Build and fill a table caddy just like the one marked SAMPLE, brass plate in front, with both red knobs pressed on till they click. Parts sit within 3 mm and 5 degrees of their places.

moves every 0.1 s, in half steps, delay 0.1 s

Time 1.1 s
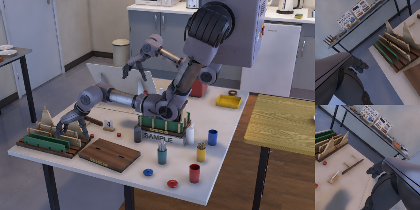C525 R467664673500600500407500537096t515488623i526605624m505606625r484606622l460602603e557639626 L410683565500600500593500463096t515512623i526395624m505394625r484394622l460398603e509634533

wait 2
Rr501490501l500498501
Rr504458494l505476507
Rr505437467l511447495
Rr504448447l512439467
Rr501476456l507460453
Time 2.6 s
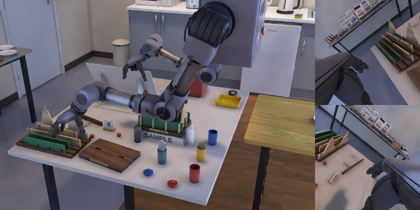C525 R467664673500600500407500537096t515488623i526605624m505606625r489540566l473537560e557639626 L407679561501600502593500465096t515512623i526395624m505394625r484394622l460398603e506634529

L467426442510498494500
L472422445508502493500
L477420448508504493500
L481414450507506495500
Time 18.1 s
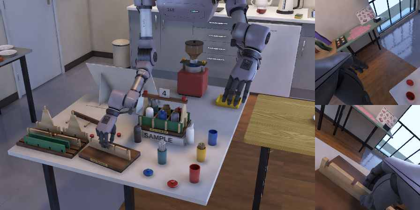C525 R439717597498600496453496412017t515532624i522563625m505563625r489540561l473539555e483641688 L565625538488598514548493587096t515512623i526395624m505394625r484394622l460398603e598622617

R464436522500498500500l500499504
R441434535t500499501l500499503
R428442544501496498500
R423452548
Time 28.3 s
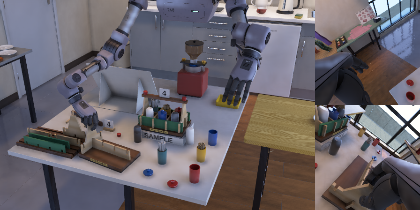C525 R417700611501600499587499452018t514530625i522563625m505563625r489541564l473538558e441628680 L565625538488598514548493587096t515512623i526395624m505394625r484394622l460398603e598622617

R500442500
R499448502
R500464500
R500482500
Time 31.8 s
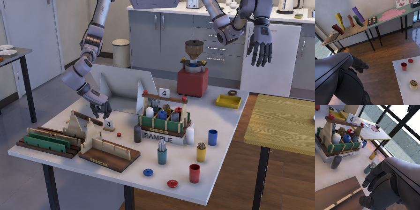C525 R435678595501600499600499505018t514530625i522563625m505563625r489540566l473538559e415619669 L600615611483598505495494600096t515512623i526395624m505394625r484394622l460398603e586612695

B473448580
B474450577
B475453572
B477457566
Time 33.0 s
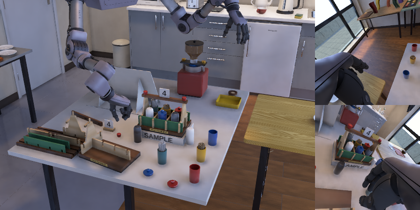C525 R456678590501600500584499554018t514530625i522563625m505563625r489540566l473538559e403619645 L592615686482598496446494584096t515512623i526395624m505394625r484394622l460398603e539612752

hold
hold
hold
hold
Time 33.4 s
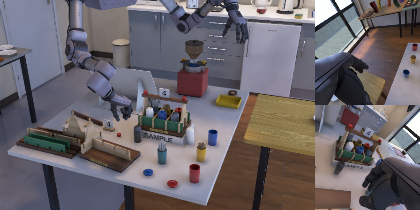C525 R457678590502600500584499554018t514530625i522563625m505563625r489540566l473538559e403619645 L592615686482598496446494584096t515512623i526395624m505394625r484394622l460398603e538612752

R486484506500498500500t501503500i500499500m500499500
R466470514500494500500t501509498i500496499m500496499r500500499l500500499
R435476525500490500500t501503500i500499500m500499500r500499500l500500501
R413490534500488500500t500499500i500499500m500499500
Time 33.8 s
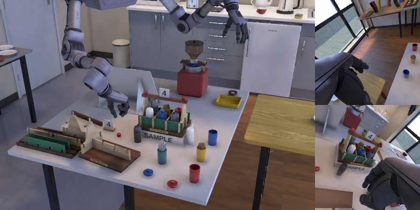C525 R452674592502600500582499557011t515535624i522561625m505561625r489540566l473538559e398620646 L592615686482598496446493584096t515512623i526395624m505394625r484394622l460398603e538612752

R400502541502486501500r500500501l500500501
R400512541502484501500
R403518540502484501500
R401522539503484499500
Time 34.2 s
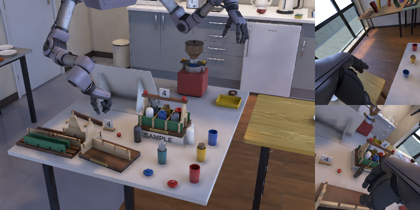C525 R431675601501600500576500565014t515533624i522561625m505561625r489540566l473538560e376618650 L592615686482598496446493584096t515512623i526395624m505394625r484394622l460398603e538612752

R401524539501484498500
R400526541500484500500
R403528540502482501500
R404530538502482501500
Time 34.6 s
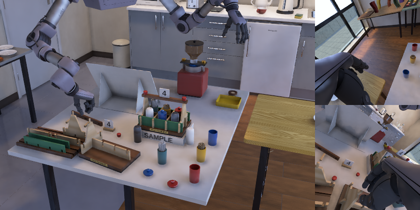C525 R410680610501600500567500574014t515532624i522561625m505561625r489540566l473538560e356610653 L592615686482598496446493584096t515512623i526395624m505394625r484394622l460398603e538612752

R404532538500482500500
R401536539500482500500
R404536538500484500500
R408538538499484502500
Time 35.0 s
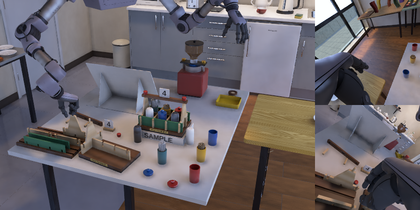C525 R389687618501600500557499582014t515532624i522561625m505561625r489540566l473538560e344601656 L592615686482598496446493584096t515512623i526395624m505394625r484394622l460398603e538612752

R406542537501484503500
R411544537502484501500
R409548536500484500500
R412552536499484502500
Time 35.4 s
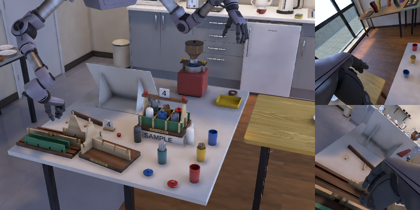C525 R369697626501600500547499588014t515532624i522561625m505561625r489540566l473538560e339598660 L592615686482598496446493584096t515512623i526395624m505394625r484394622l460398603e538612752

R420558533499486502500
R434562527499488502500
R460556516499492502500
R486546506
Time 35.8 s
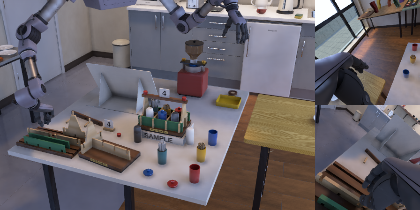C525 R353709632501600500538500592014t515532624i522561625m505561625r489540566l473538560e342604665 L592615687482598496446493584096t515512623i526395624m505394625r484394622l460398603e538612752

R497526501499498502500
hold
hold
hold
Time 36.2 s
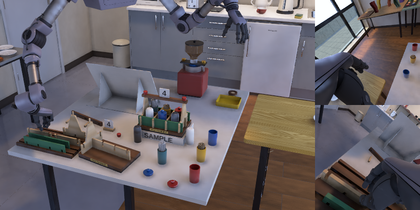C525 R352714633500600500537500593014t515532624i522561625m505561625r489540566l473538560e347609665 L592615686482598496446493584096t515512623i526395624m505394625r484394622l460398603e538612752

hold
hold
R501516498
R501530498
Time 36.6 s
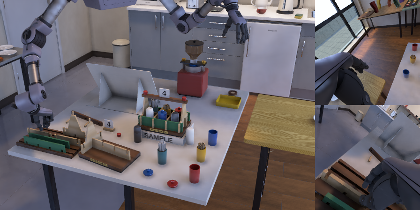C525 R352714633500600500537501593014t515532624i522561625m505561625r489540566l473538560e347609665 L592615686482598496446493584096t515512623i526395624m505394625r484394622l460398603e538612752

R503534499
R500530500
R500518500
hold
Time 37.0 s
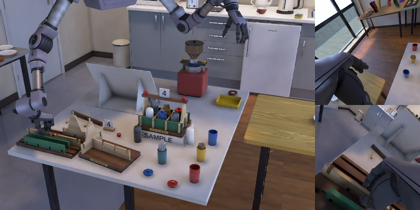C525 R352721632500600500537500593014t515532624i522561625m505561625r489540566l473538560e355614663 L592615686482598496446493584096t515512623i526395624m505394625r484394622l460398603e538612752

hold
Rt500502500i500499500m500499500
Rt500505500i500496500m500495500
hold
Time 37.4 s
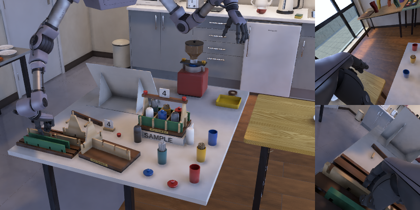C525 R352721632500600500537500593013t515533624i522561625m505561625r489540566l473538560e356615663 L592615686482598496446493584096t515512623i526395624m505394625r484394622l460398603e538612752

Rt500505500i500495500m500495500
Rt500503500i500495500m500499500
Rt500499500i500495500
Rt501506498i500498499m500497499r500500499l500500499
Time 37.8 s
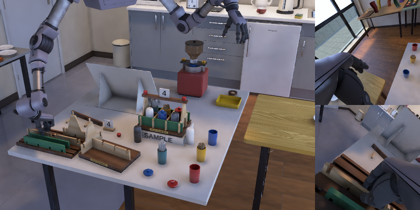C525 R352721632500600500537500593006t515536625i521556626m505557626r489540566l473538560e356615663 L592615686482598496446493584096t515512623i526395624m505394625r484394622l460398603e538612752

Rt501514495i500495497m500494497r500500497l500500498
Rt502522492i499493496m500491496l500500497
Ri499491496m500491495r500500497
R501496498r500500497l500500498
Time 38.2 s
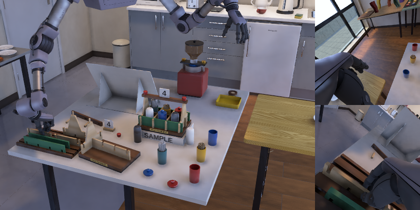C525 R352721632500600500537500593003t515538624i521556625m505556625r489540564l473538558e356615663 L592615686482598496446493584096t515512623i526395624m505394625r484394622l460398603e538612752

R501476498m500490495r500500497l500500498
R500454496500502500500r500500497l500500498
R504434479502514501500r500500497l500500498
R514422460503526499500
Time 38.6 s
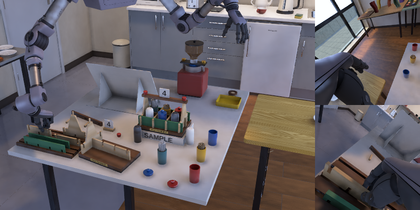C525 R353714632499600500539501592003t515538624i521556625m505556625r489540560l473538555e350611664 L592615687482598496446493584096t515512623i526395624m505394625r484394622l460398603e538612752

R527422444501532498500r500501497l500501498
R536426435501536498500
R541430433501538498500
R546436434501538498500t503519493m500491496r500501499l500501498
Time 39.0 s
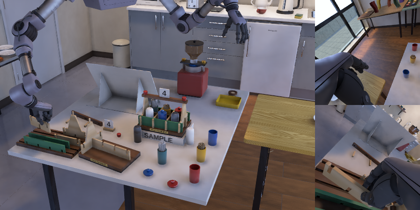C525 R359698620499600500560500580003t515538624i521556625m505556625r488541557l473538553e340598658 L592615687482598496446493584096t515512623i526395624m505394625r484394622l460398603e538612752

R547442439501538498500
R553444442501538498500
R555448445501540498500
R560452450499538497500
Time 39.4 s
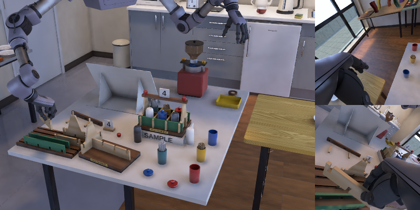C525 R369686607500600501579499561003t515539624i521556625m505556625r488542556l472539551e338589650 L592615686482598496446493584096t515512623i526395624m505394625r484394622l460398603e538612752

R564456454499538497500
R566460460501538498500
R573464463501538498500
R578468466499540497500
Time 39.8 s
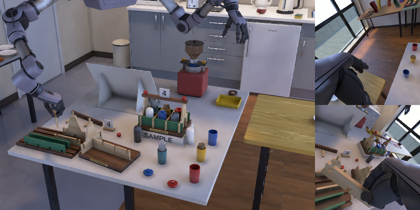C525 R383676598501600502593499536003t515539624i521556625m505556625r488542556l472539551e337582646 L592615686482598496446493584096t515512623i526395624m505394625r484394622l460398603e538612752

R584476473499538497500
R584486481498538499500
R590496488498538499500
R589508494498538499500
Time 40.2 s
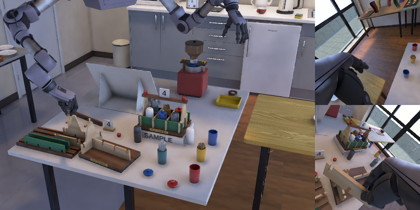C525 R401672592502600501600498508003t515539624i521557625m505556625r488542556l472539551e338584646 L592615686482598496446493584096t515512623i526395624m505394625r484394622l460398603e538612752

R588526500499538497500
R588542505499538497500
R574564509498538499500
R562582512497538501500
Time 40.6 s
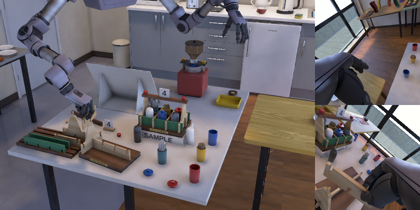C525 R419678592503600501598497480003t515538624i521556625m505556625r488542556l472539551e347603655 L592615686482598496446493584096t515512623i526395624m505394625r484394622l460398603e538612752

R541592512497536501500
R527592509497532501500
R512576508497522501500
R504556505497512501500
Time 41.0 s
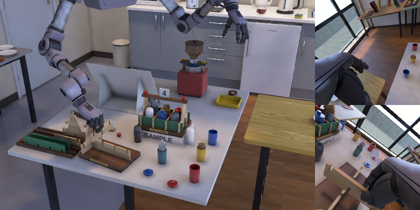C525 R428697594504600500590497456003t515538624i521556625m505556625r488542556l472539551e364621668 L592615687482598496446493584096t515512623i526395624m505394625r484394622l460398603e538612752

R497530501
R497510501500502500500
R499502502
hold
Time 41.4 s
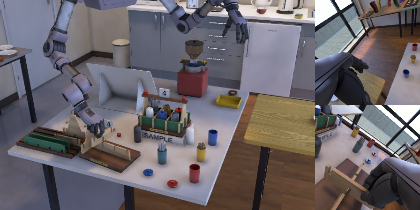C525 R428702594504600499588496453003t515538624i521556625m505556625r488542556l472539551e369624671 L592615686482598496446493584096t515512623i526395624m505394625r484394622l460398603e538612752

hold
R498504499508498497500
R496508498514498494500
R496510495514498494500
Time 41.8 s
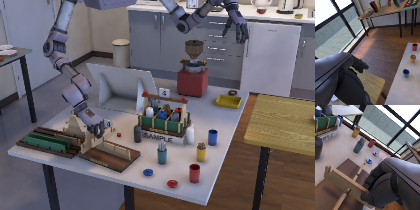C525 R428703595505600503588497453003t515538624i521556625m505556625r488542556l472539551e369624670 L592615687482598496446493584096t515512623i526395624m505394625r484394622l460398603e538612752

R498516499509500496500
R500526500
R500534500
R500536500
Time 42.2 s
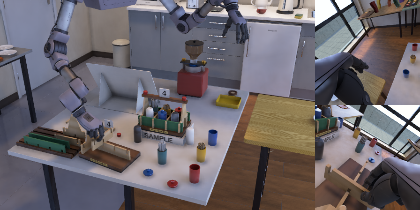C525 R427707595508599509588497453003t515538624i521556625m505556625r488542556l472539551e371624666 L592615687482598496446493584096t515512623i526395624m505394625r484394622l460398603e538612752

R499540502
R500538500
R500532500
R500518500
